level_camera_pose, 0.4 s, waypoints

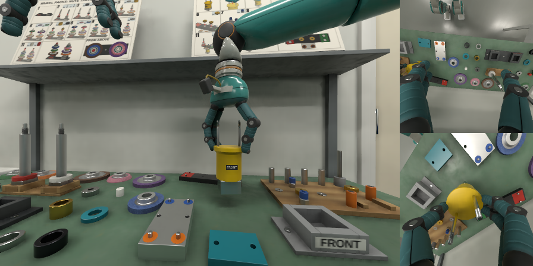R 63 27 302, -1 100 0, -71 -1 70, 59, tips 0 -42 145, 12 34 146, -12 34 146. L -203 -160 195, 0 100 1, -100 0 3, 126, tips 0 75 145, 12 -74 147, -12 -74 147. Base. Head 2 0. Camera 160, 0 0 100, 100 0 0
R516507326499600500429499570059t500500500i500500500m500500500 L449460299500600501400500503126t500500500i500500500m500500500 B500500500 E500500

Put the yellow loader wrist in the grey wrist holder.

R537501308499600500435499576044t500523496i500481496m500481496
